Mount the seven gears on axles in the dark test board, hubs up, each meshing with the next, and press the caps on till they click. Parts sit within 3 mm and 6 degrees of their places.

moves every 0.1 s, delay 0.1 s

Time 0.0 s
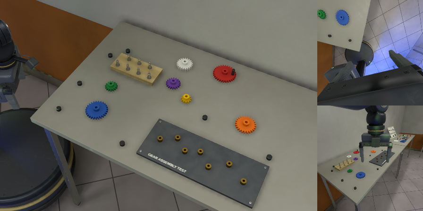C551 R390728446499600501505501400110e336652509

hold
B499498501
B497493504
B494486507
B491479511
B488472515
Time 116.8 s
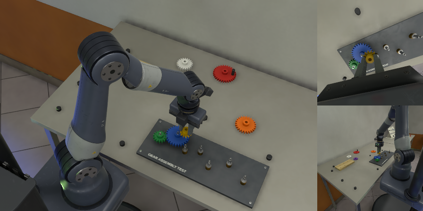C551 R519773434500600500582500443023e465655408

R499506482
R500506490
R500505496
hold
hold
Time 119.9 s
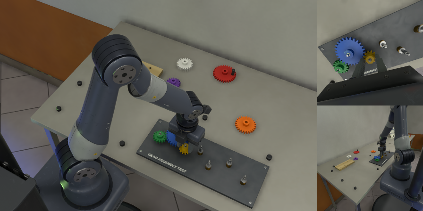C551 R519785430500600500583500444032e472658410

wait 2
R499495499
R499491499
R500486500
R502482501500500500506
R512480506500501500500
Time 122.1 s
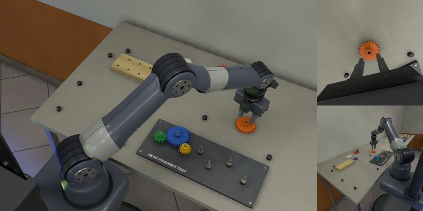C551 R577785459500600499571500430038e507690427

R501504500
R499502499
hold
hold
hold
hold
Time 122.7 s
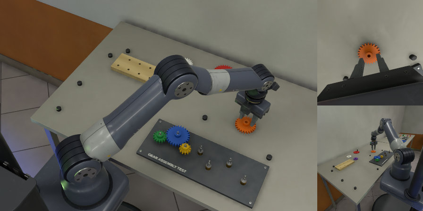C551 R577786459500600500570500429038e508691427

R499502502
R500506503
R500509502
R499510500500500500494
R499509499
R499505499
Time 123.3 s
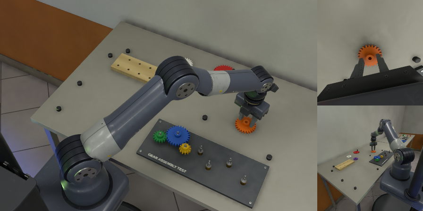C551 R577791460500600500570500429032e509694428

R499502500
hold
hold
R500499499500500499468
hold
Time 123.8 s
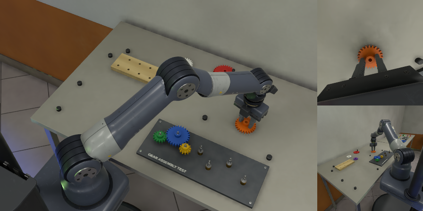C551 R577792460500600500570500429028e509694428

hold
hold
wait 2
R499495500
R499490499
R496483497
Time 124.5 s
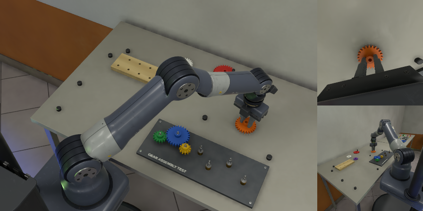C551 R577791460500600500570500429022e509693428

R492478494
R484474488
R475474481
R467477476
R464482474
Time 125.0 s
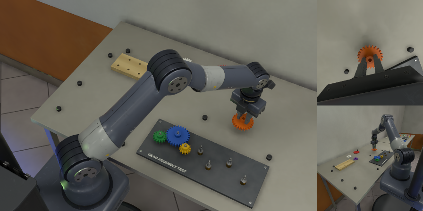C551 R569779454501600500570500429022e499678422

R463486473500501501500
R462489472
R461492472
R461494472
R464498474
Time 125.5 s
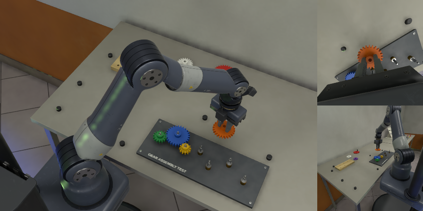C551 R546772438500600501570500428022e483664412

R468501476
R474503481499501500500
R479505485
R487506490
R493505495
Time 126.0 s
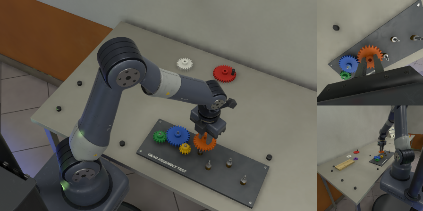C551 R533774429500600500569500428022e474659408

R497504498
hold
hold
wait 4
R500501500
R500503500500499500500
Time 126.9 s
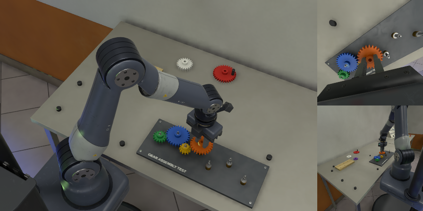C551 R532776429500600500569500428022e475659408

R500505500
R499506500
R499506500
R500506500
R500506499
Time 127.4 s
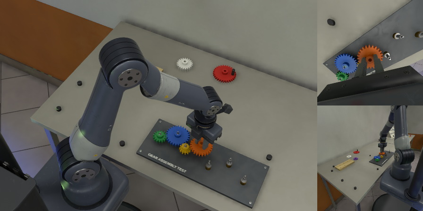C551 R532779429500600500570500428022e477660409

R500507499
R499507500
R499506500
R500506500
R500506500
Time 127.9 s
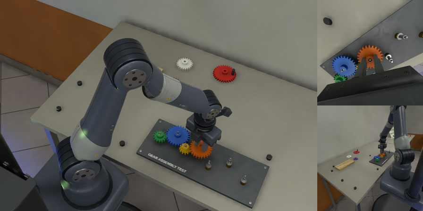C551 R532783429500600500570500428022e479661410

R500504500
R500502499
R500501499
hold
hold
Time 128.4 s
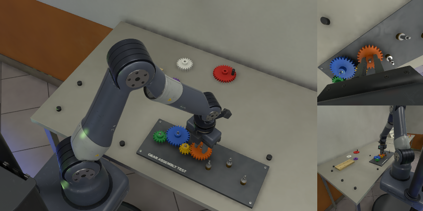C551 R532784429500600500570500428022e480662410

R500500500500500500510
hold
hold
hold
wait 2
R499496499
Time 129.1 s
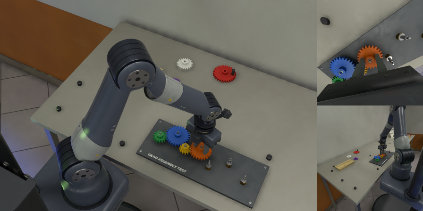C551 R532784429500600500570500428032e480662410

R499491499
R499486500
R499481502500500500506
R497480512
R493482524500499500500
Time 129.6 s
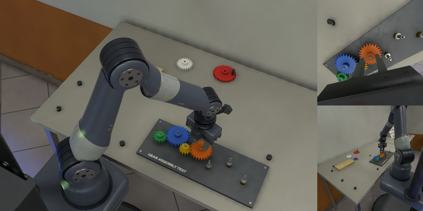C551 R532777431500600500570500428038e475659409

R490487536500498500500
R488491545500498500500
R487495549500497501500
R487497549501497501500
R487499549501498500500
